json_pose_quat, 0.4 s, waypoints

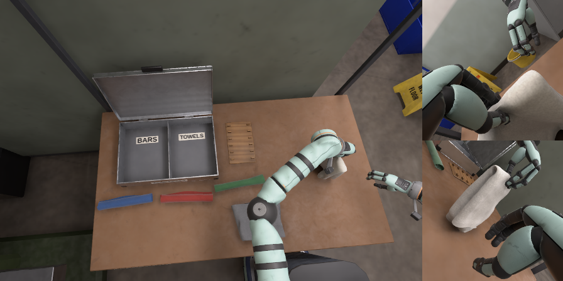R 456 -241 962, 24 24 -94, 67 66 34, 28, tips 13 19 104, 18 60 105, 3 59 105. L 556 -102 1027, 3 -16 -99, -9 98 -16, 3, tips 13 -25 105, 19 -42 105, 3 -41 106. Base. Camera 339 402 1891, 34 -4 -94, -9 -100 0
{"right": {"position": [0.456, -0.241, 0.962], "rotation": [0.067, 0.380, 0.908, 0.160], "gripper": 0.028, "thumb": [0.013, 0.019, 0.104], "index": [0.018, 0.060, 0.105], "middle": [0.003, 0.059, 0.105]}, "left": {"position": [0.556, -0.102, 1.027], "rotation": [0.012, -0.045, 0.996, -0.082], "gripper": 0.003, "thumb": [0.013, -0.025, 0.105], "index": [0.019, -0.042, 0.105], "middle": [0.003, -0.041, 0.106]}, "base": [0.000, 0.000, 0.000]}

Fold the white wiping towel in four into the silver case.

{"right": {"position": [0.456, -0.240, 0.962], "rotation": [0.068, 0.383, 0.907, 0.161], "thumb": [0.013, 0.018, 0.104], "index": [0.018, 0.061, 0.105]}, "left": {"position": [0.553, -0.063, 1.014], "rotation": [0.010, -0.046, 0.993, -0.105], "gripper": 0.000, "thumb": [0.017, -0.061, 0.088], "index": [0.015, -0.018, 0.091], "middle": [0.005, -0.029, 0.099]}}
